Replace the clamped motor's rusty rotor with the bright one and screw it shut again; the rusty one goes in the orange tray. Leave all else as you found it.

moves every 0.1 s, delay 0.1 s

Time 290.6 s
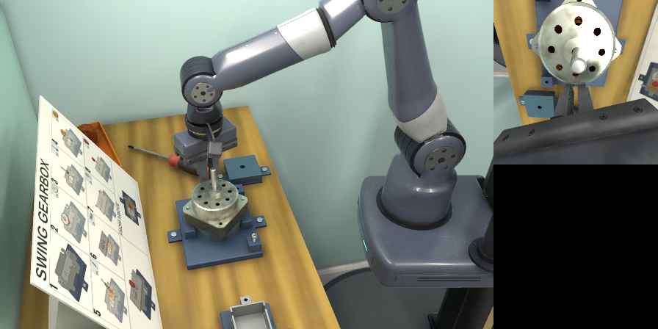C540 R478680452500600500420500440010e553584465

R503500502500544500500
R503500502500546500497
R503500501500547500500
R503500500500544500500
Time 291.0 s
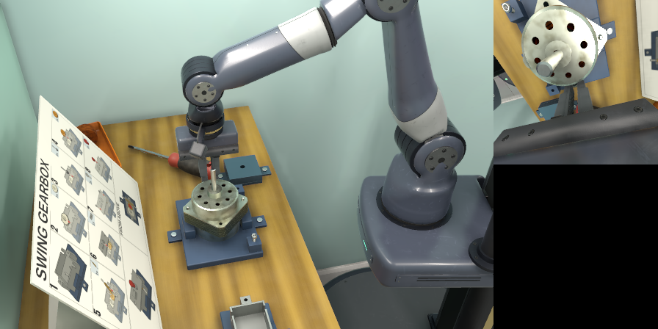C540 R479680452500600500401500487010e554584465

R502500500500528500500
R500500501500510500497
R500500501
hold
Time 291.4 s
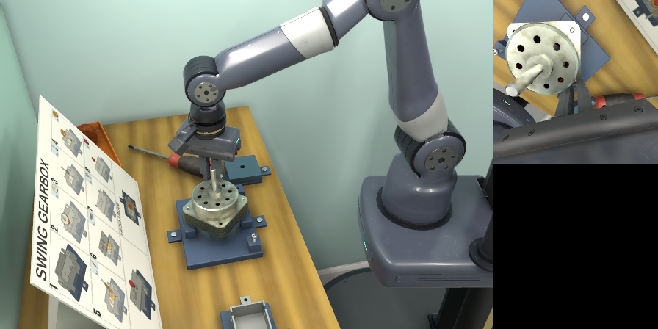C540 R479680452500600500404500529009e554583465

R500500501500499500503
hold
R500499501
R500494503500498500500
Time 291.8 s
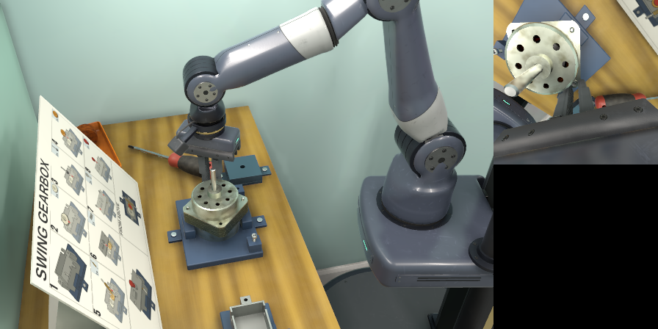C540 R479680452500600500404500529012e554583465

R501490505500496500507
R505489505500499500500
R512490504500503500500
R519491502500509500500
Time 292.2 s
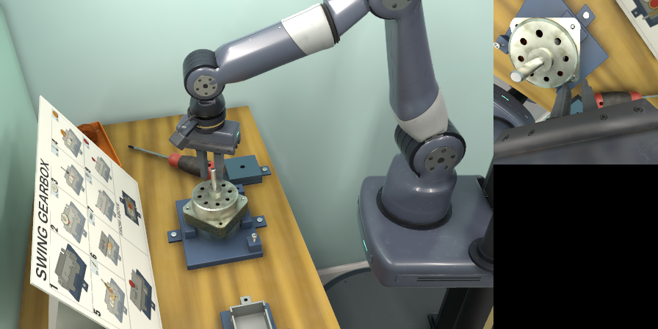C540 R480677454500600500403500526019e556583466

R522492501500514500500
R521494498500517500500
R518496496501518500500
R515497494501518500500
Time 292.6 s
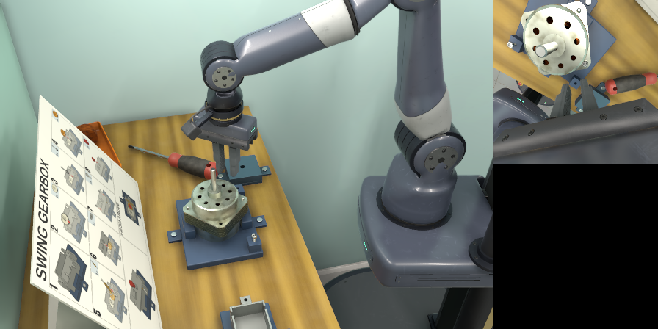C540 R488674454500600500410500544019e564580467

R512499493500518500500
R511500492500519500500
R509500491500518500500
R508501491500518500500
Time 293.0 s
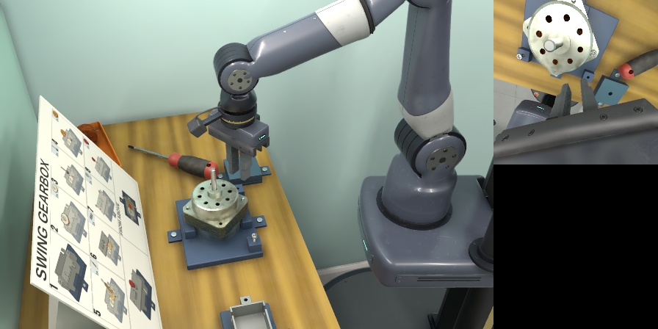C540 R494673451500600500426500567019e569579466

R508501491500519500500
R508501491500518500500
R508501491500518500500
R507502491500518500500
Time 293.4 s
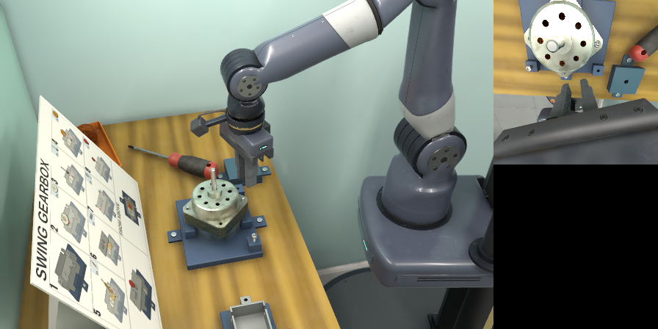C540 R497674447500600501447499585019e571578466

R506502490499518500500
R506502489499518501500
R506502489500518501500
R505503488500519500500
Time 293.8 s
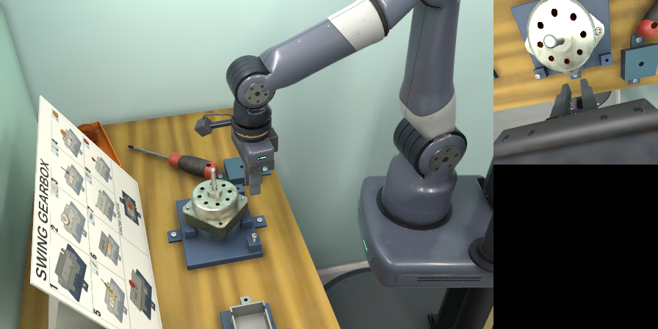C540 R500675442500600500472500596019e572578465

R504504487500519500500
R503504487500519500500
R503504486500518500500
R501505485500518500500
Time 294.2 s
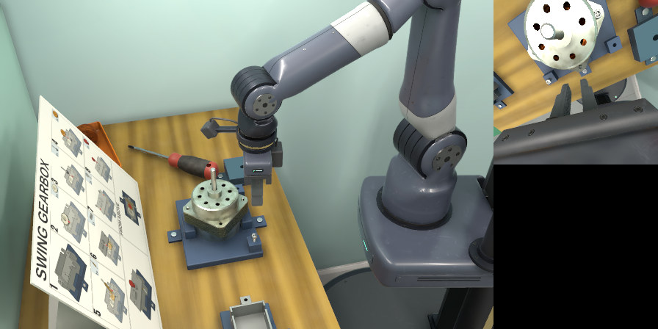C540 R502677436500600500500500600019e572578463

R500506484500518500500
R499506484499518500500
R499505484499518500500
R500506485500518500500
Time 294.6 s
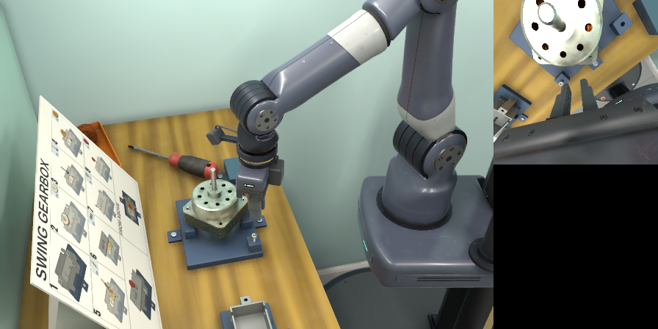C540 R502679429500600500527500596019e569579461

R500507486500516501500
R500510489500513501500
R500513493500509500500
R500515497
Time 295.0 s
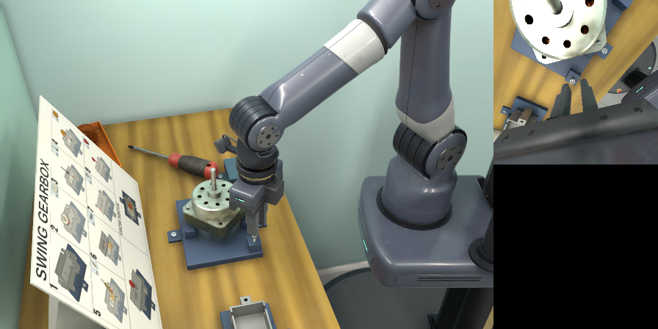C540 R502683423500600500549500587019e566580458

R500514499
R501508500
hold
hold
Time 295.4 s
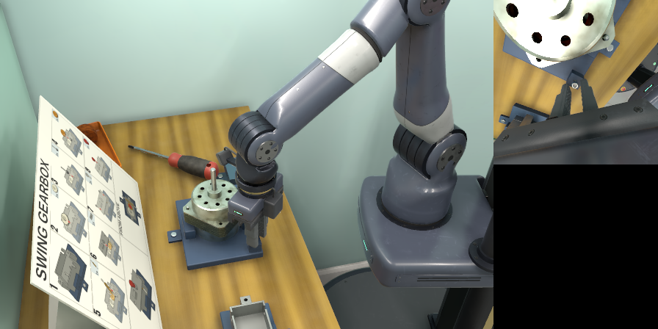C540 R502688422500600501552500585019e563581456

R500499501500500500481
hold
hold
hold
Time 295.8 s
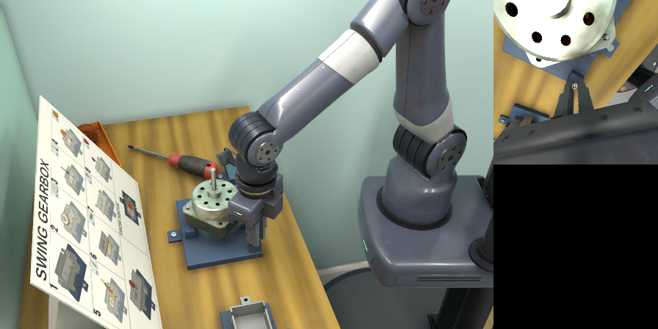C540 R502688422500600501552499585010e562581456

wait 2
R501492501
R501483501
R500477501
R500475501
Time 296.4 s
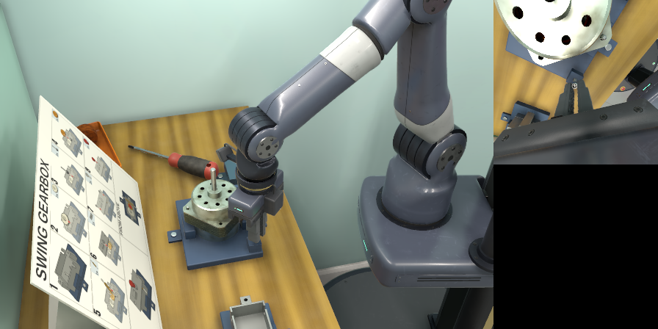C540 R502685422500600501552500585009e564581457

R500472501500502500500
R499472501500503500500
R496479501500507500500
R492485501500511500500
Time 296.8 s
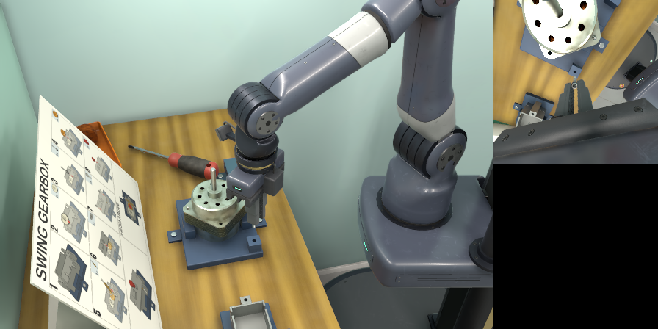C540 R501674422500600500554500584009e569579459

R490491502500514500500
R489495502500516500500
R488498502500517500500
R488499501500516501500
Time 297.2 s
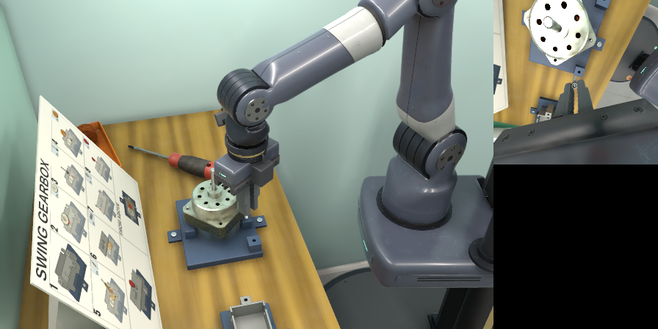C540 R497669422500600500570500572009e567580459

R489500502500516501500
R489500502500517500500
R488500502500517500500
R488499502500517501500
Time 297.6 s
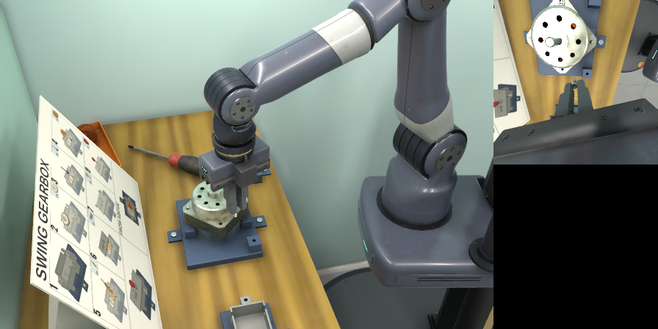C540 R492669423500600500585500552009e563581458

R490500502500516501500
R490500501500514500500
R492500501500511500500
R495499501500507500500
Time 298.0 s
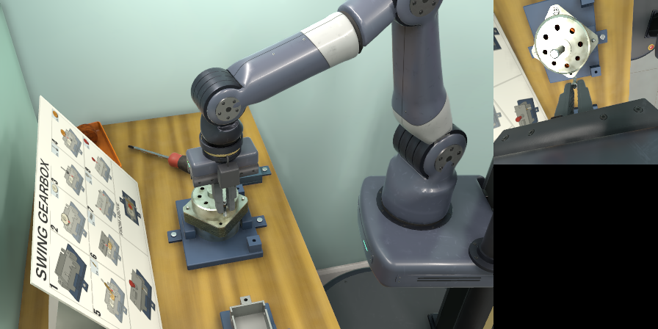C540 R487669423500600501595500530009e559582457

R498499501500504500500
hold
hold
R501500501
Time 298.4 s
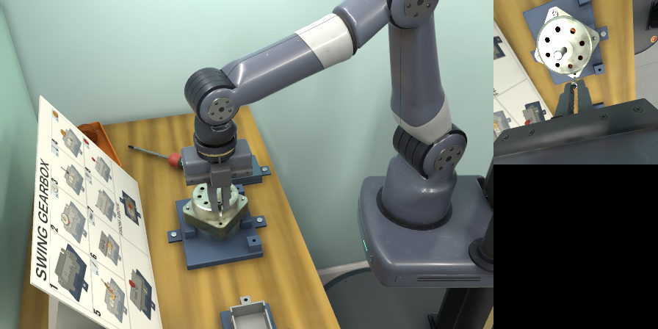C540 R485669423500600501597500523009e558583456

R501502501
R501504500
R500505500
R500505501
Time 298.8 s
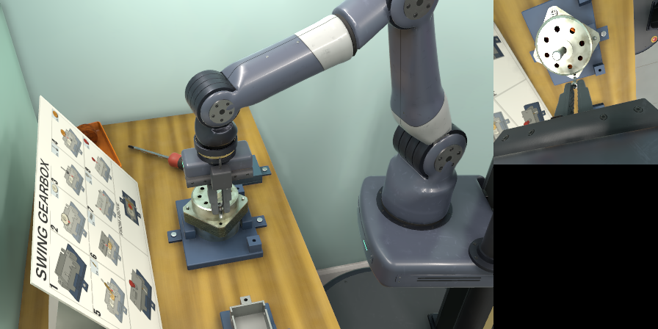C540 R486671423500600501597500523009e558583456

R501505501
R501505501
R501505501
R500505501
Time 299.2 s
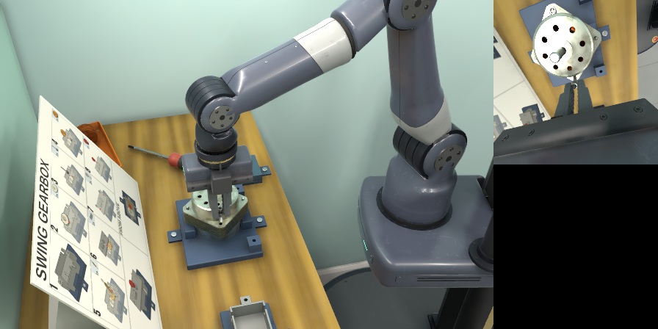C540 R486673423500600501597500523009e557583456

R500506500
R500506501
R501505501
R501505501
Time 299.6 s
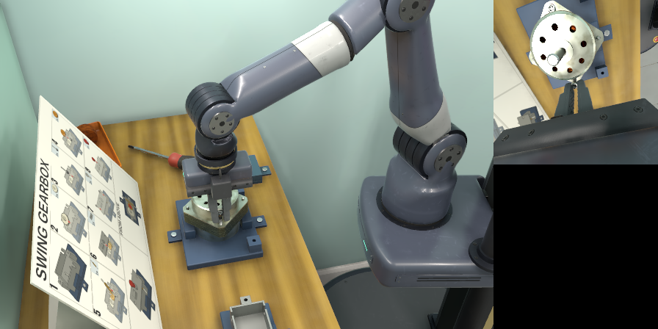C540 R485676423500600501597500523009e556584455

R501505500
R501505501
R501505501
R500505501
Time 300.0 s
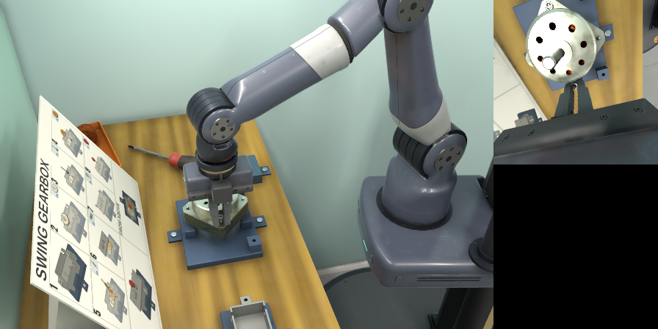C540 R486678423500600501597500523009e555584455

R500504500
R500503501
R501503501
R500503501
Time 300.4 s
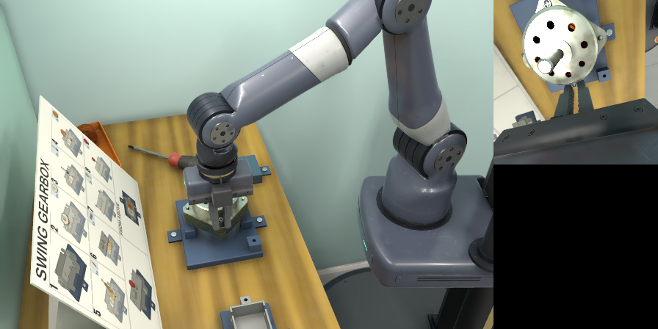C540 R485680423500600500597500523010e555584455

R500499501
hold
hold
hold
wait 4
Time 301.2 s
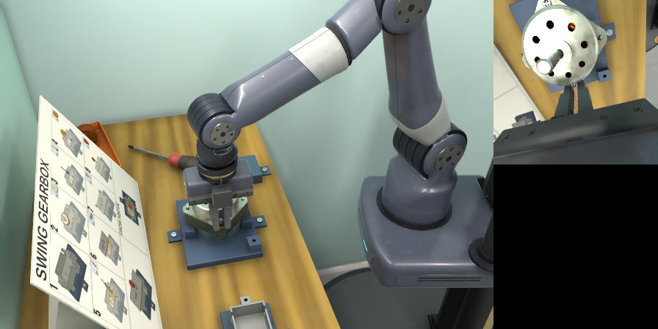C540 R486680423500600501597500523009e555585455

R500499502499502501500
R500499502500515501500
R499499502500528500500
R499499502500534500500
R499499502500529500510
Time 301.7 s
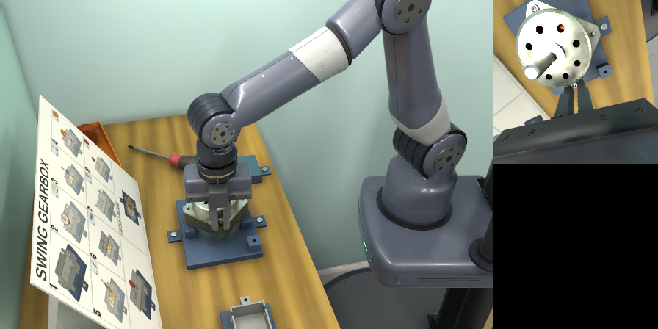C540 R485680423500600500600500502009e555584455

R501499502501501500504
R503499502500471500500
R503500501500456500500
R503500501500453500500
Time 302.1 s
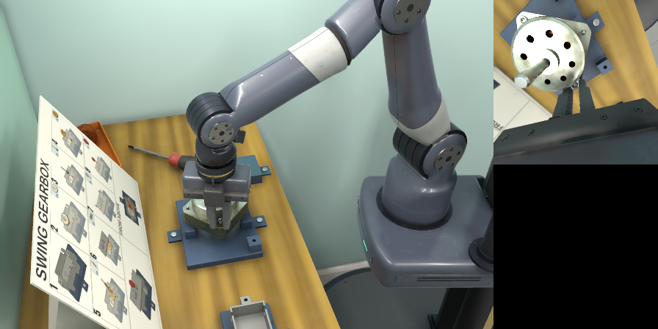C540 R485680423500600500600500499013e555584455

R503499501500454500500
R502499502500460500493
R500499501500492500500
R499500500500527500500
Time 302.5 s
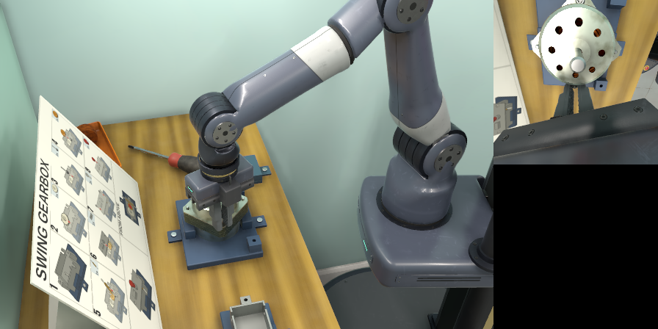C540 R486680423500600500579500561010e555584455

R499500500500544500500
R498500500500547500497
R499499501500547500497
R499499501500540501510
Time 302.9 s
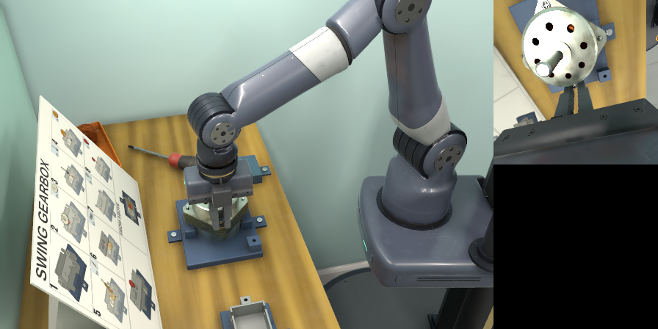C540 R485680423500600500599500513010e555584455

R501499501500507500504
R502499501500473500500
R502500501500456500500
R503500501500454500500
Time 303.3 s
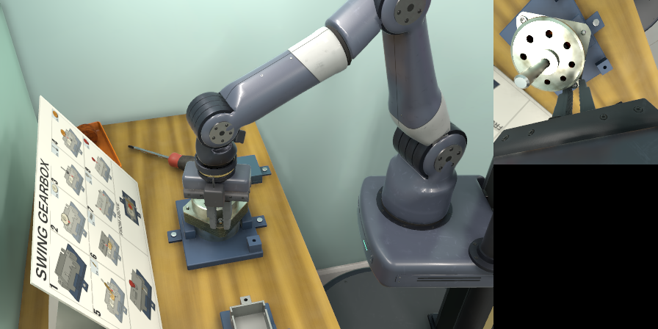C540 R485680423500600500600500499014e555584455

R503499501500454500500
R502499501500460499493
R500499501500492500500
R499500500499527500500
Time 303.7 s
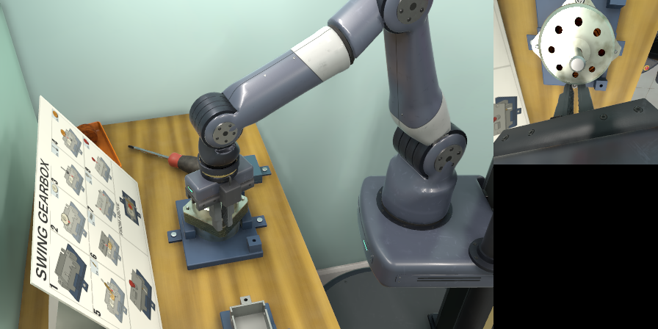C540 R486680423500600501580500561010e555584455

R498500500500544500500
R498500500500547500497
R498499501500546501497
R499499501500540501504
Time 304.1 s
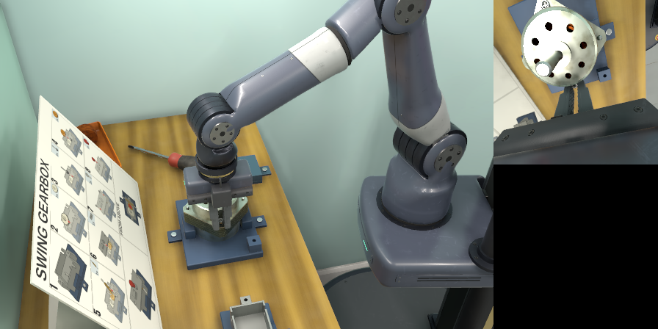C540 R485680423500600500599500512010e554585455

R501499501500508500500
R502499501500473500500
R502500501500456500500
R503500501500454500500
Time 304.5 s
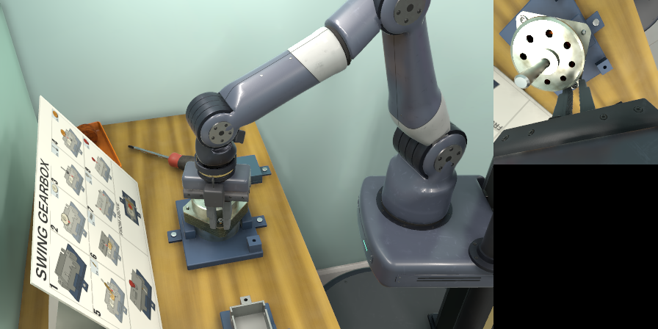C540 R485680423500600500600500499014e554585455

R503499501500454500500
R502499502500460500493
R501499501500492500500
R499499500500527500500
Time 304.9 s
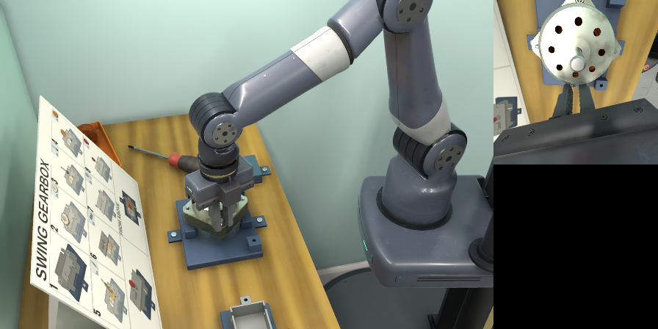C540 R486680423500600501580500560014e555584455

R499499500500544500500
R499500501500547500500
R498500501500546501500
R499500501500540501504
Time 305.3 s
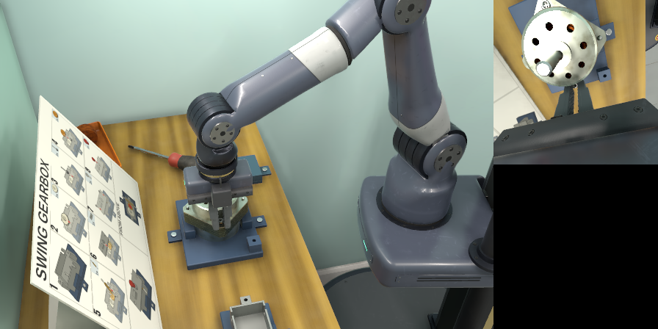C540 R485680423500600500599500513010e555584455

R501500501500508500500
R502500501500473500500
R502499501500456500500
R503499501499454500500
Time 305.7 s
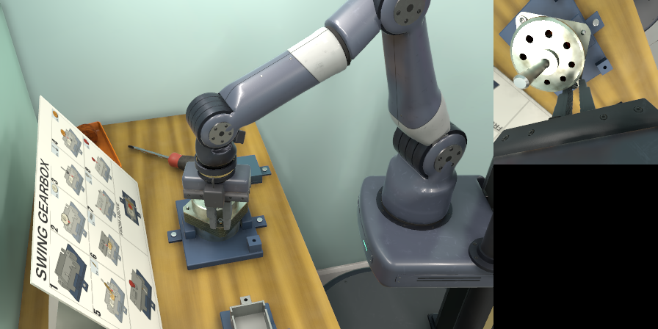C540 R485680423500600500600500499014e554585455

R503499501499453500500
R502499502500459500492
R500499501500492500500
R499500500500527500500
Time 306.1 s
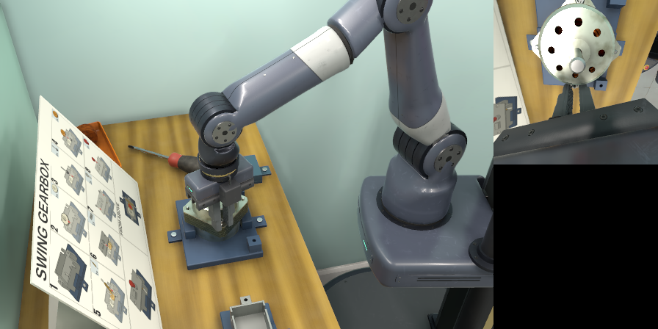C540 R486680423500600500580500560011e555584455

R499500500500544500500
R499500500500546500500
R499500501500546501500
R499499501500539501510
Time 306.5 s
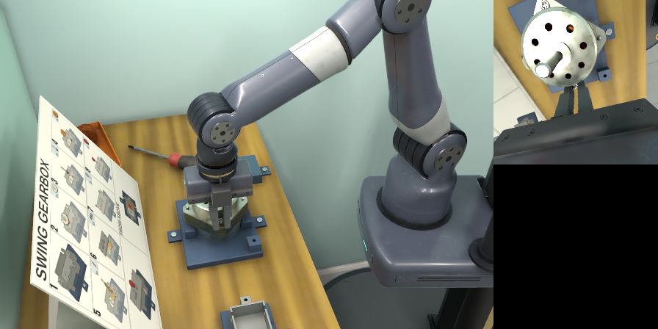C540 R485680423500600500599500512010e555584455

R501499501500508500504
R502500501500473500500
R502500501500456500500
R502499501500454500500
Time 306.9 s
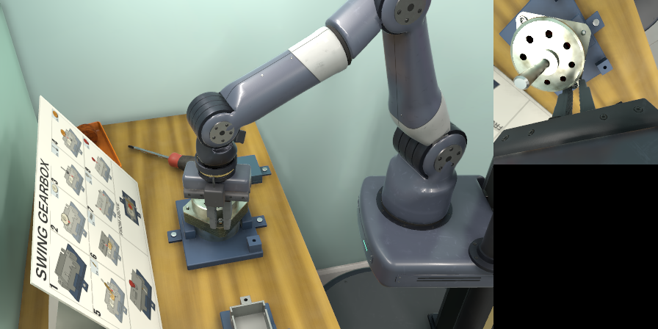C540 R485680423500600500600500499014e555584455

R503499501500453500500
R503499501500460500493
R501499501500492500500
R499499500500527500500
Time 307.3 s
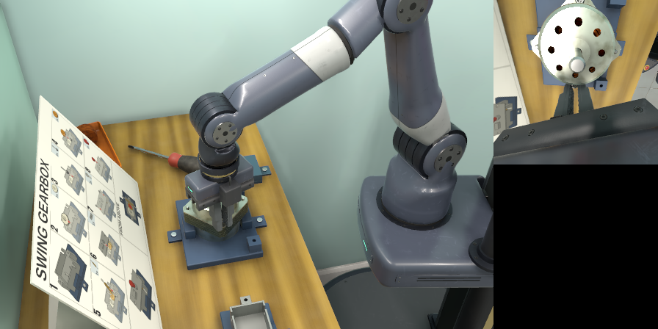C540 R486680423500600500580500561010e555584455

R498499500500543500500
R498499500500546500497
R498499501500547500497
R499499501500540501510
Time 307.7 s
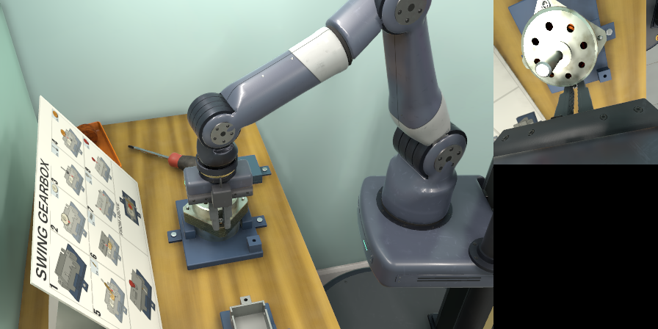C540 R485680423500600500599500512010e555585455

R501499501500507500504
R502499501500473500500
R502500501500457500500
R503500501500454500500
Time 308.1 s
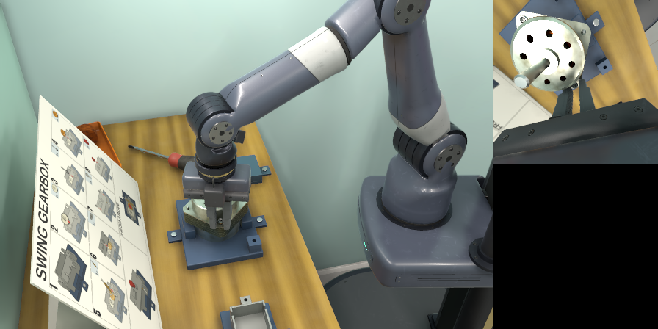C540 R485680423500600500600500499014e555584455

R503499501500454500500
R502499502500460500493
R501499501500493500500
R499500500500527500500
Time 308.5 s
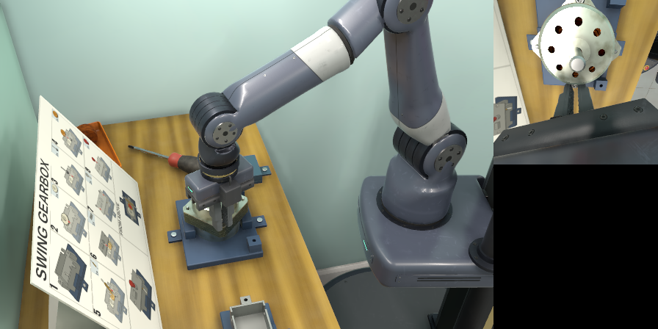C540 R486680423500600500579500561010e555584455

R498500500500543500500
R498499501500546500497
R498499501500546500497
R499499501500543501497
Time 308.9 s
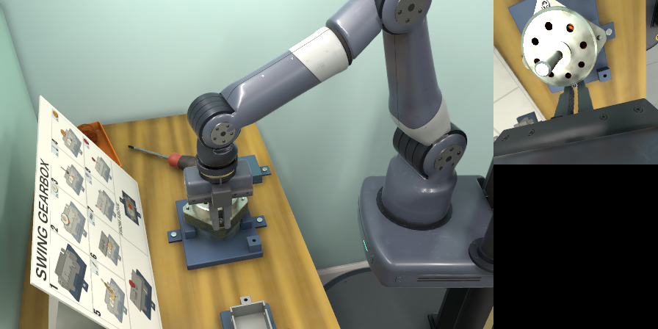C540 R485680423500600500599500512010e555584455

R500499501500527501497
hold
R501499501500501500497
R501499501500500500497
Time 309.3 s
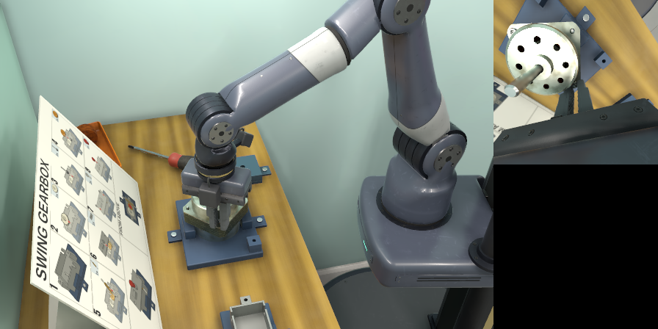C540 R485680423500600500596500471010e554585455

R501499501500497500504
R502499501500481500500
R503499501500463500500
R503500501500454500500
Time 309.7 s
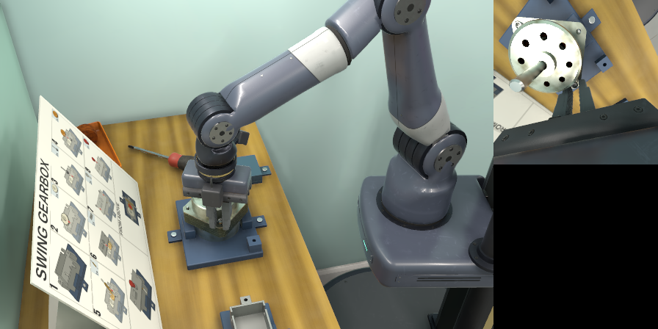C540 R485680423500600500600500491014e554584455

R502500501500454499500
R502499501500455499500
R502499502500460500493
R501499501500492500500
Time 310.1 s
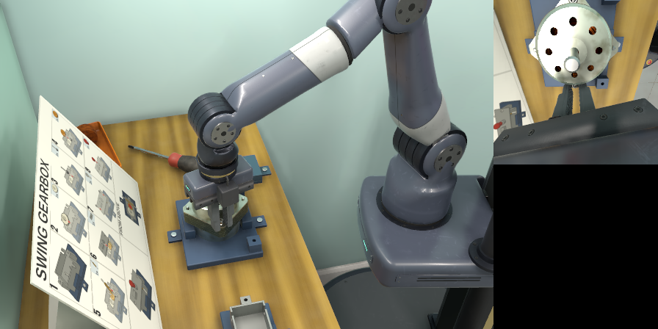C540 R486680423500600500583500555013e555584455

R499499500500527500500
R499499500500543500500
R498499500500547501497
R499499501500546501497
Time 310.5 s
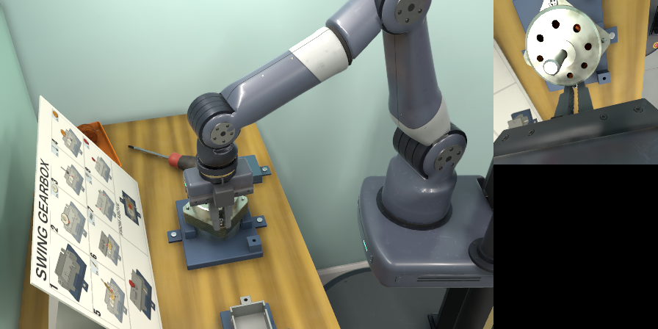C540 R485680423500600500598500521010e555584455

R499499501500540501510
R501499501500508500504
R502499501500473500500
R503500501500456500500
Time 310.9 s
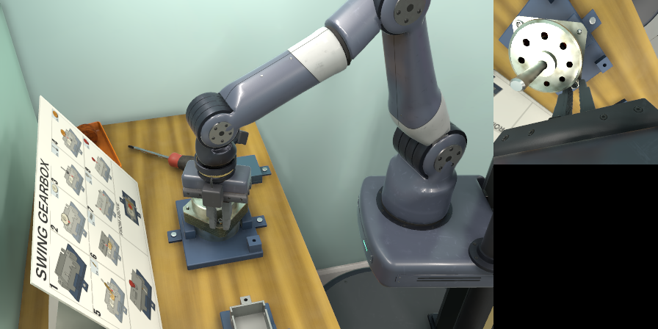C540 R485680423500600500600500490014e554585455

R503500501500453500500
R502499501500453500500
R502499502499460500493
R501499501500493500500
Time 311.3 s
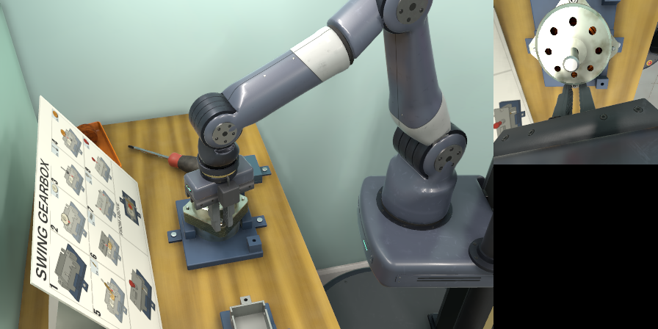C540 R486680423500600500583500556011e555584455

R499499500500527500500
R498499500500543500500
R498499500500547500496
R498499501500547500500
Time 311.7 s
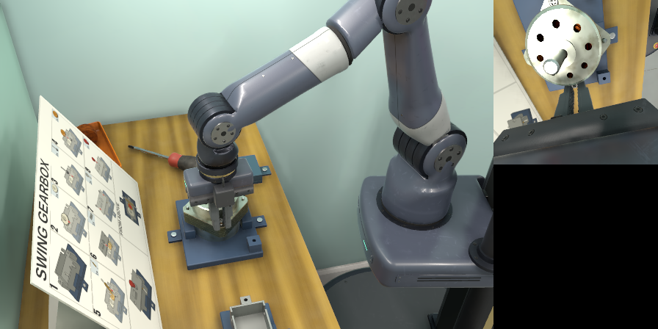C540 R485680423500600500598500521010e555584455

R499499501500540501510
R501499501500508500504
R502499501500473500500
R502500501500456500500
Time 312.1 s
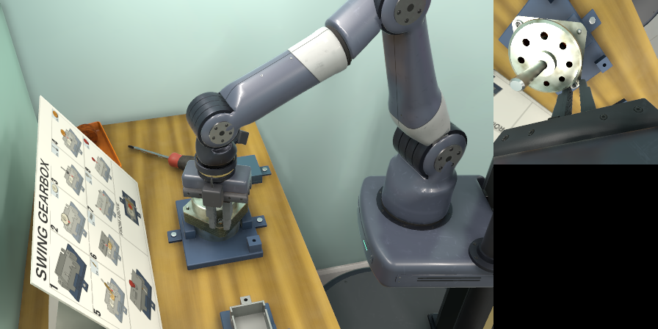C540 R485680423500600500600500490014e554585455

R503500501500453500500
R503499502500454500500
R502499502500461500493
R501499501500492500500
